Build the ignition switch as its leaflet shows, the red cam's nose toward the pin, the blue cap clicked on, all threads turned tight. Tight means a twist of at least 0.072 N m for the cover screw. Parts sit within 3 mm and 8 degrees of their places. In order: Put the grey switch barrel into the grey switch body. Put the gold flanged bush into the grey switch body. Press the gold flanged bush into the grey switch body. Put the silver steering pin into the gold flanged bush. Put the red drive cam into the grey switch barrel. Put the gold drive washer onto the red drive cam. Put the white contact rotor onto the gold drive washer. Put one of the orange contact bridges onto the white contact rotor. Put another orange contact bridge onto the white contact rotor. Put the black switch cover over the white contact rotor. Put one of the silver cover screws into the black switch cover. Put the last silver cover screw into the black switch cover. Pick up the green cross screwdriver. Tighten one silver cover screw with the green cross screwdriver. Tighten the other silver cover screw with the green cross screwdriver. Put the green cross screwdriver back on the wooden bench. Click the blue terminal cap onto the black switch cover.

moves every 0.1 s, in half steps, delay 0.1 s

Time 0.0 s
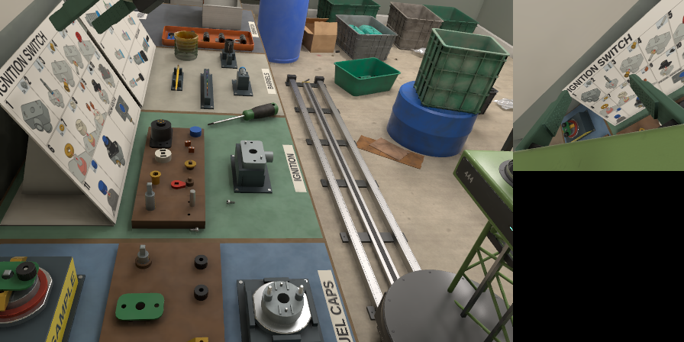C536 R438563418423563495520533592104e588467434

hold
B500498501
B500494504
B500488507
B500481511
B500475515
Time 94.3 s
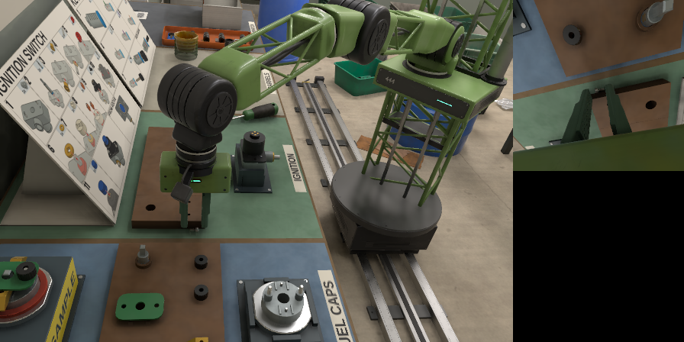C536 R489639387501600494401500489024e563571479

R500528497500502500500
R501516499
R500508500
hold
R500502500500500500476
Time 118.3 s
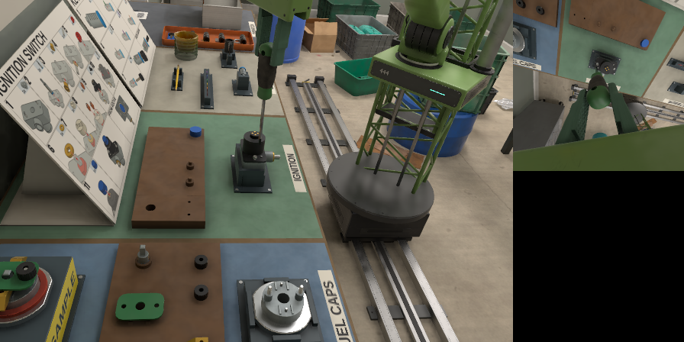C536 R516576426499600501439498579032e586506518

R499530501
R500512503
hold
hold
hold
hold
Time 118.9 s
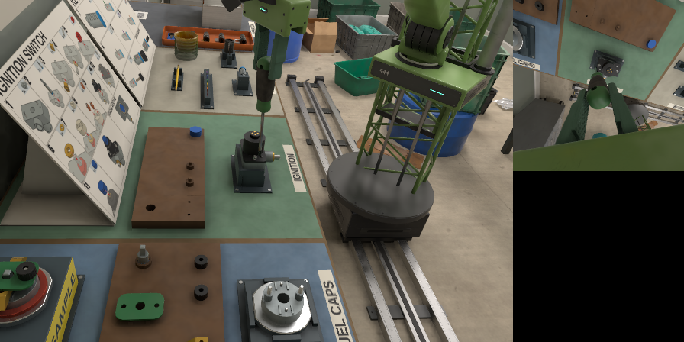C536 R515581426500600500438500579032e585507518

R500500503501500501500
R499500507502500504500
R499500507502500504500
R499498507502500504500
hold
hold
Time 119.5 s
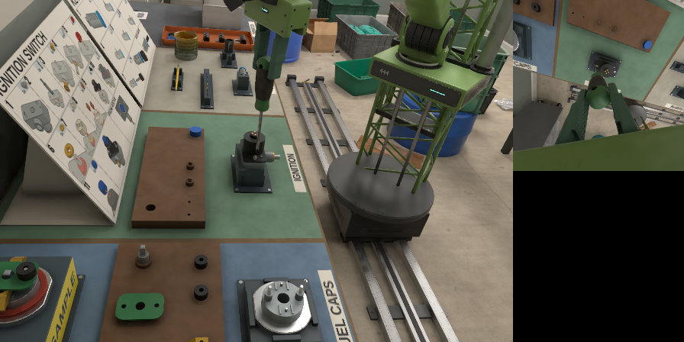C536 R515581428497600501438497578032e586505519

hold
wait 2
R497500500
R496502502500500497500
R492502503
R492504503498500496500
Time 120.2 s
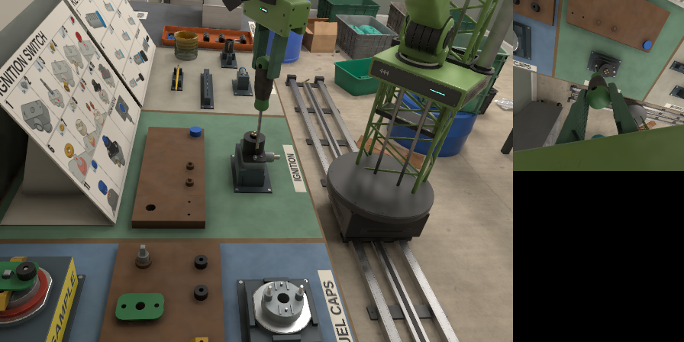C536 R514581428498600501438497579032e586505519

R494506503498500496500
R496510502
R499508499499502499500
R500506500
R500504500500500500500
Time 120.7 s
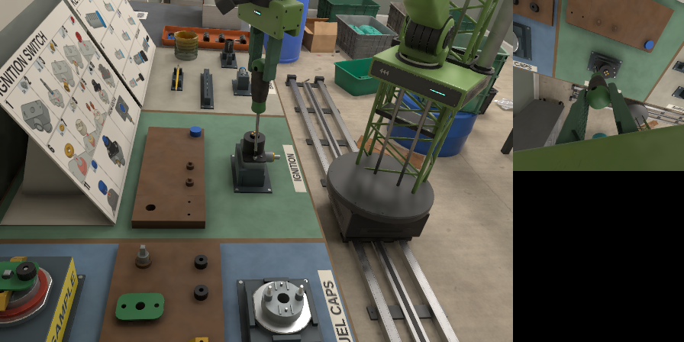C536 R513583429500600500439500579032e584507519

R500504500
hold
hold
R501504501501534499500
R504504504501568499500
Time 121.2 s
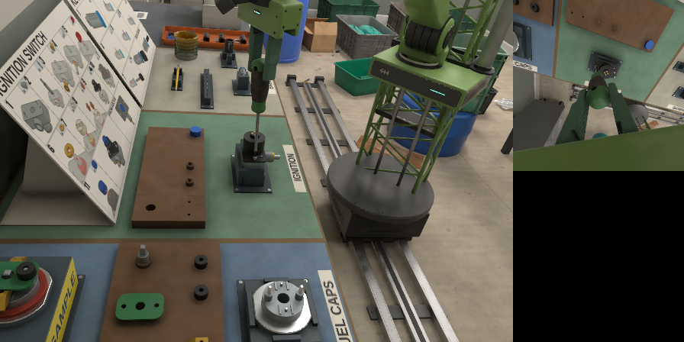C536 R513583429500600500439500579032e584507519

R504504504501580501500
R506504503501582501500
R506504503501584499500
R507502501500582500500
R507502501500582500500
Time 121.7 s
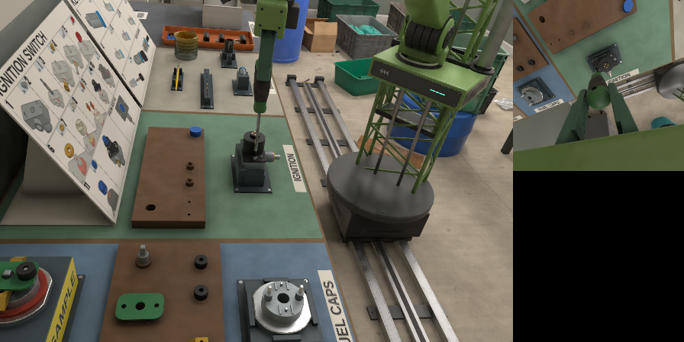C536 R514583430500600500513500599032e585505520

R508502500500582500500
R507502498500582500500
R506502497500582500500
R504502496500580500500
R504502496499580499500
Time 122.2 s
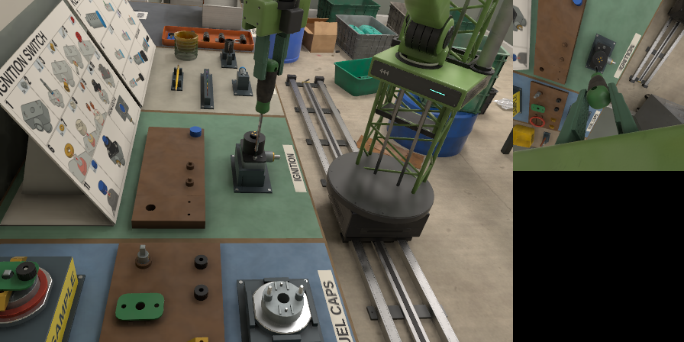C536 R516583429499600501574500567032e586504520

R503502494499582499500
R503502494500582500500
R503502494500582500500
R501502493499582501500
R500502494499582501500
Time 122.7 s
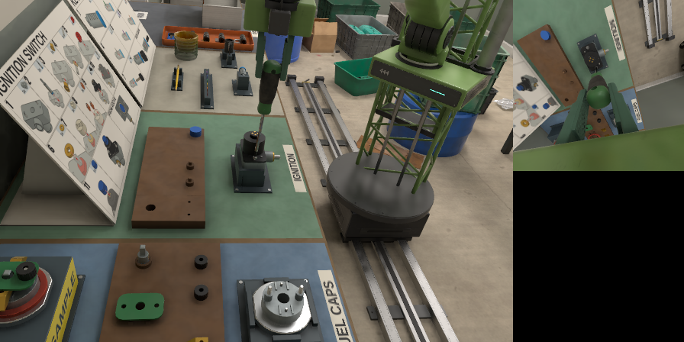C536 R517583428500600501599500489032e587505519

R498502493500582500500
R497502494500580500500
R496502496500580500500
R496502496499582501500
R494502495501582501500
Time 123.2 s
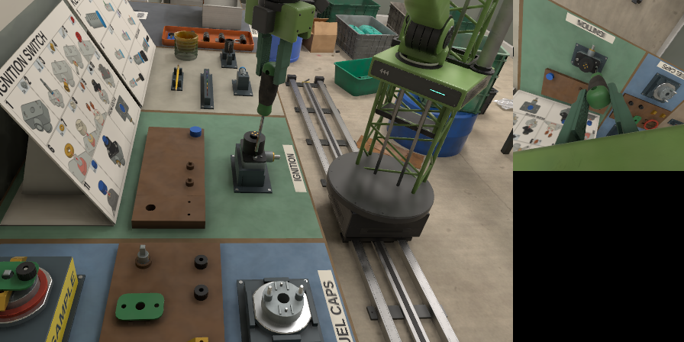C536 R517583426501600500564500423032e586506518

R494502495501582501500
R493502496501582501500
R493502499500582503500
R492502500501582501500
R493502502500580500500
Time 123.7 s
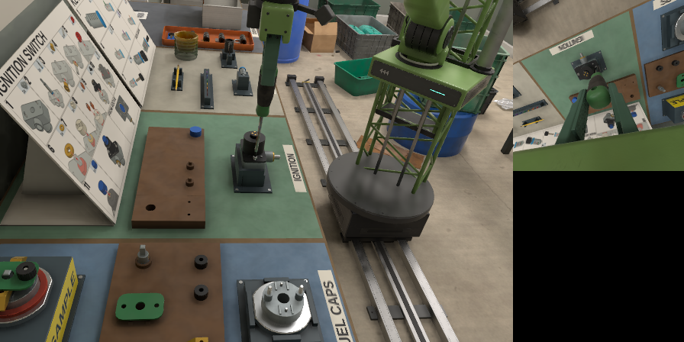C536 R516583425500600500491500400032e585508517

R493502502500580500500
R493502502501582501500
R493502502503582500500
R494502503501582501500
R496502504501582501500
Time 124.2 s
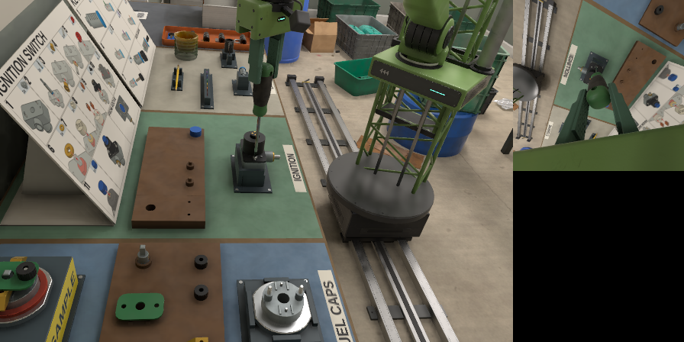C536 R514583425501600500424500435032e584510517

R496502504501580501500
R496502504500580500500
R497502506500582500500
R499502507501582501500
R499502507501582501500
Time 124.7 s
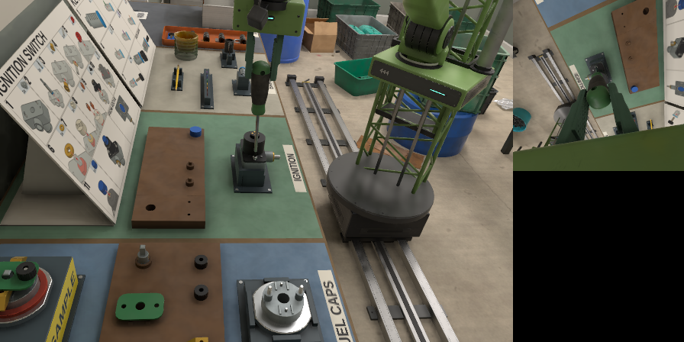C536 R513583427500600500400500506032e583509518

R500500506501568501500
R499494501501528499500
R499490499500486500500
R501492496500450500500
R503496494500428500500
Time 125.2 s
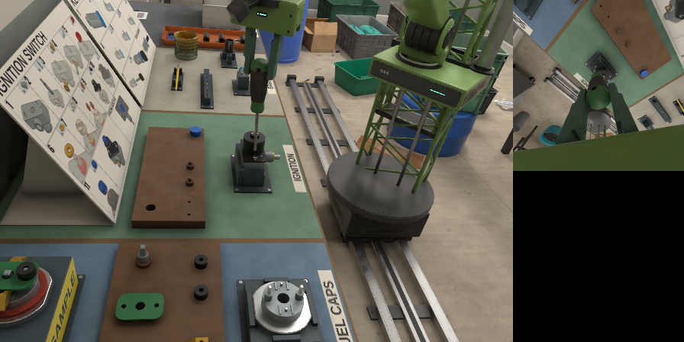C536 R512583427500600500407500536032e583508518

R501500493500420500500
R503500494500420500500
R504498496500420500500
R504500496500420500500
R506498497500420500500
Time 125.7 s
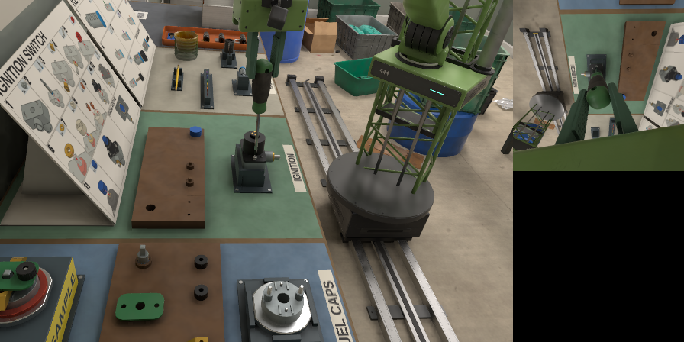C536 R513582426500600500406500465032e584509517

R506498497500420500500
R506500497500420500500
R504500498500418500500
R506500500500418500500
R507498501500420500500
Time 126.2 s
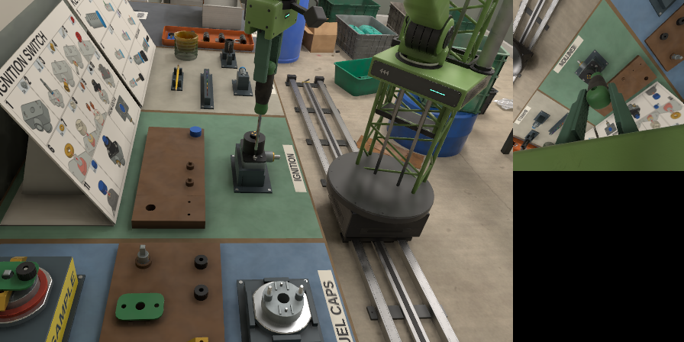C536 R515582425500600500464500407032e585509517

R507500501501420499500
R506500503501420499500
R504502504500420500500
R506498505500420500500
R504498504500420500500
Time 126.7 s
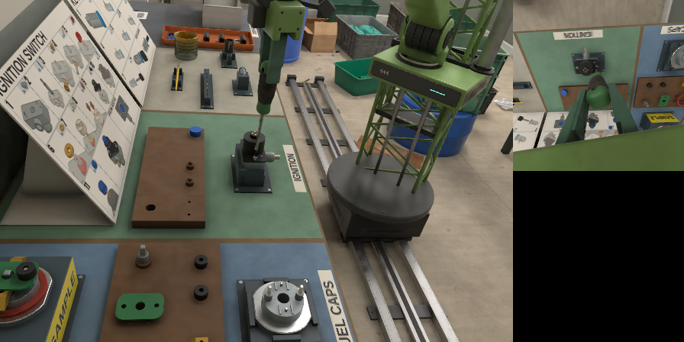C536 R517582426500600500538500407032e586507517

R502502504500420500500
R502500507500420500500
R502498507500418500500
R500498506500418500500
R500498506501420499500
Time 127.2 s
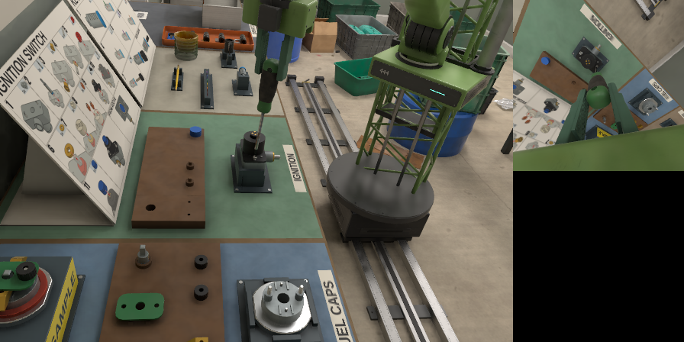C536 R517582427500600500592500460032e587505519

R500498506501420499500
R497500506500420500500
R497500506500420500500
R497500506500420500500
R496500504500420500500
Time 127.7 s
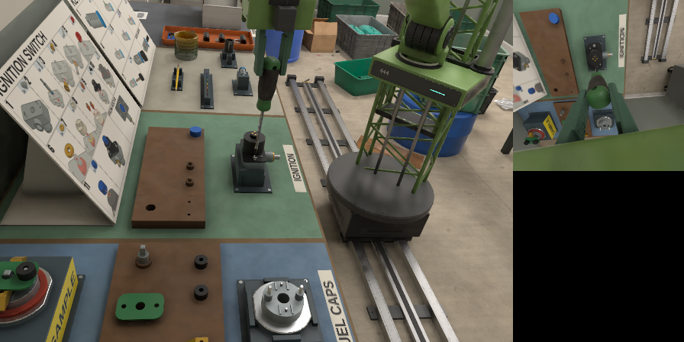C536 R517582429500600501594500534032e586504519

R496498504500418500500
R494498503500418500500
R493500502500420500500
R496504502500432500500
R497510500500454500500
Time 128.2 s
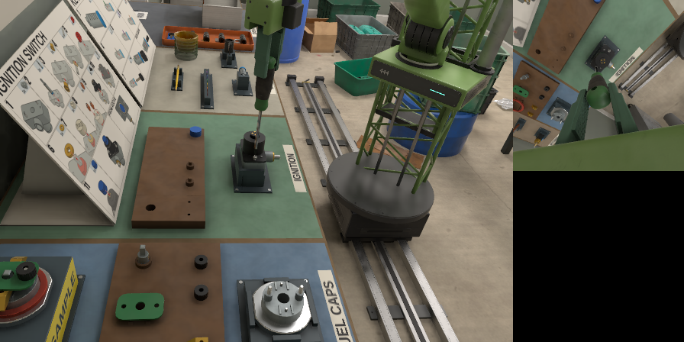C536 R515582430500600500545500589032e586504520

R499510499500474500500
R499506501
R500502500500498500500
R500502500
hold
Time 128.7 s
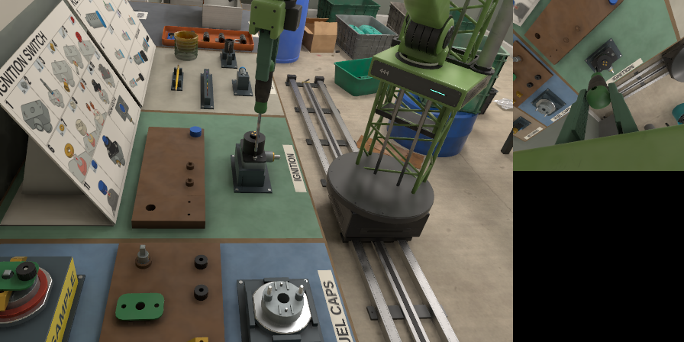C536 R515583430500600500529500596032e585505520

R501502501500516500500
R503502500500548500500
R504502498500572500500
R506502497501578499500
R506502497500580500500
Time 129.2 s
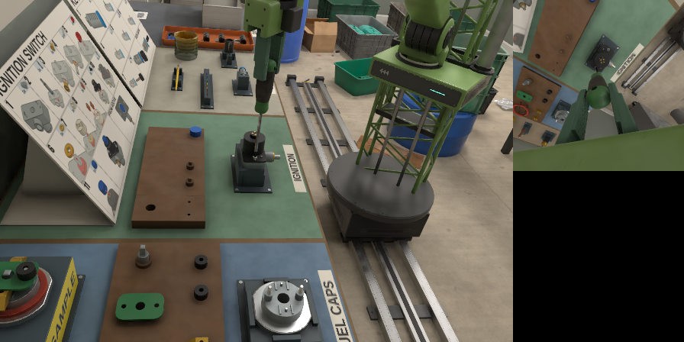C536 R516583430500600500557500582032e586504520

R507502496500580500500
R505502494500580500500
R503502494500580500500
R501502496500580500500
R501502496500580500500
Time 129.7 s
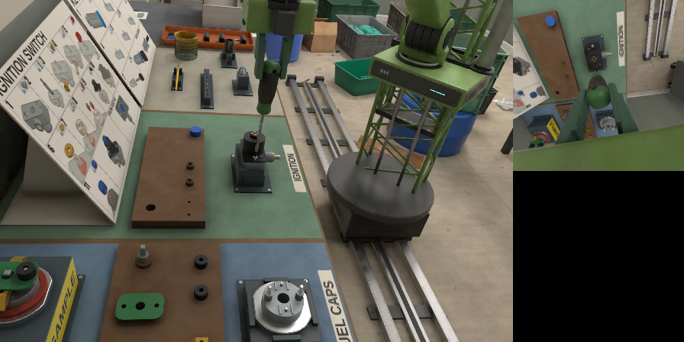C536 R517583428500600501599500513032e586505519

R500502494500580500500
R500502494500578500500
R498502493499578501500
R497502494499580501500
R497502494500580500500
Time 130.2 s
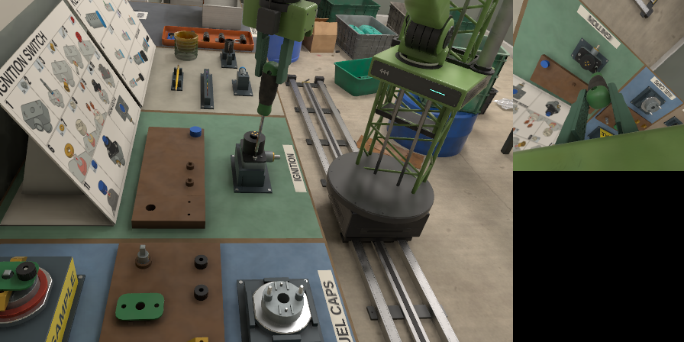C536 R517583427500600500582500442032e586506518

R496502496500580500500
R496502496501580501500
R494502497501580501500
R494502497501582501500
R493502499500584500500
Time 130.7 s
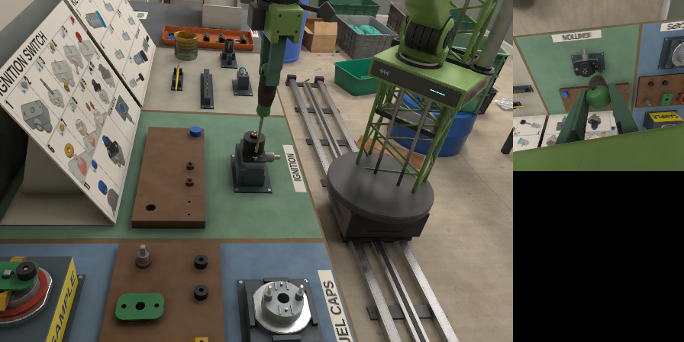C536 R516583425500600500519500402032e586508517

R493502499501582501500
R492502500501582501500
R493502502501582501500
R493502502500582500500
R494502503500582500500
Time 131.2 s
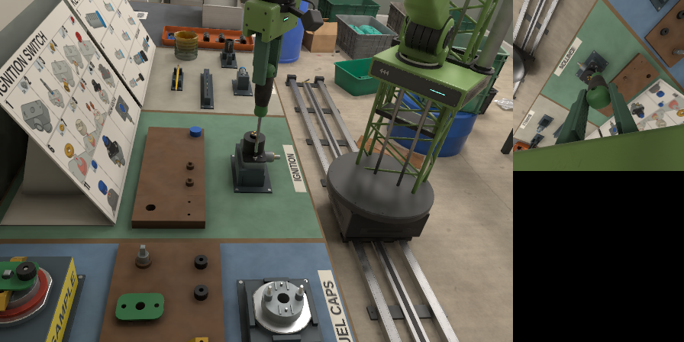C536 R514583425500600500444500417032e584509517

R494502503501582501500
R496502504501584501500
R496502504500584500500
R496502507500582500500
R497502506500582500500
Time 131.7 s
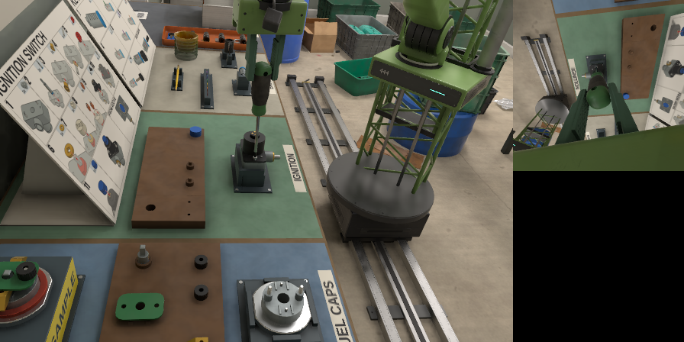C536 R513583426500600499402500481032e584509517

R499502504503582500500
R500502506503582500500
R499498504500554500500
R500492503500512500500
R500490497501470501500
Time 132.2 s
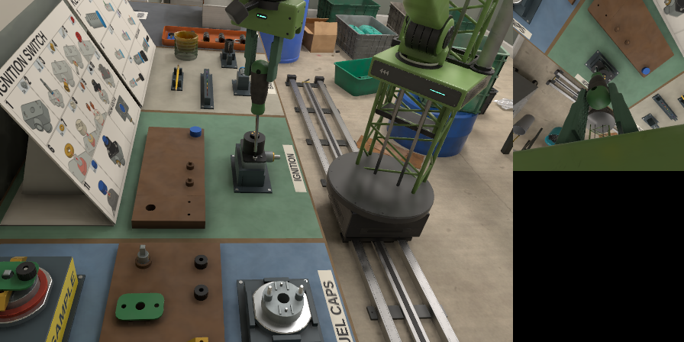C536 R513583428500600500409500542032e583508518

R503494494501438501500
R501498493500422500500
R501500493499420499500
R503500494500420500500
R504498496500420500500
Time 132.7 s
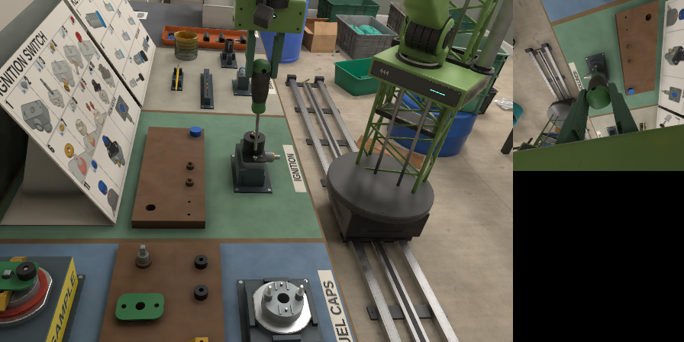C536 R513582426500600500402500482032e584509517

R506498497500420500500
R506500497500420500500
R506498497500420500500
R504500498501418499500
R506500500501418499500
